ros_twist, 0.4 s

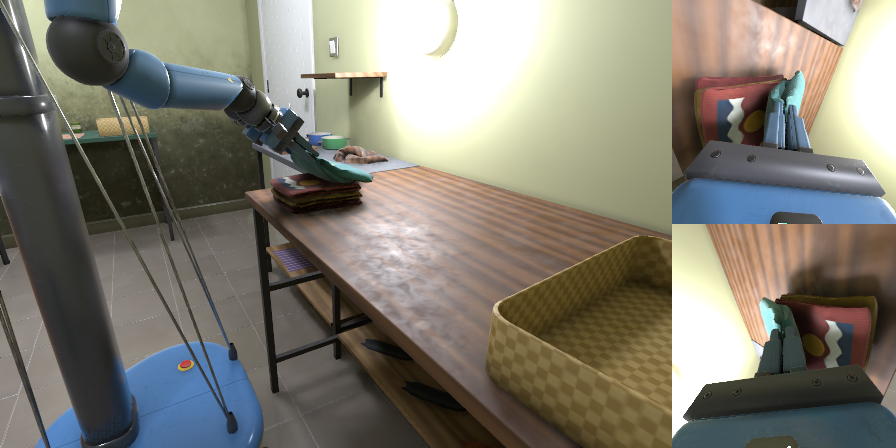R 443 -73 145, 74 0 -67, -67 1 -74, 7. L 443 69 144, 74 -1 -67, 67 0 74, 7. Base. Camera 43 -942 324, 44 82 -35, 88 -48 -2

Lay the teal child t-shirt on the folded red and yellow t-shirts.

right_twist: {linear: {x: -0.046, y: 0.001, z: -0.048}, angular: {x: 0.01, y: -0.13, z: 0.01}}
right_gripper: {position: 0.007}
left_twist: {linear: {x: -0.046, y: 0.000, z: -0.049}, angular: {x: 0.01, y: -0.11, z: 0.00}}
left_gripper: {position: 0.004}
cmd_vel: {linear: {x: 0.000, y: 0.000}, angular: {z: 0.000}}
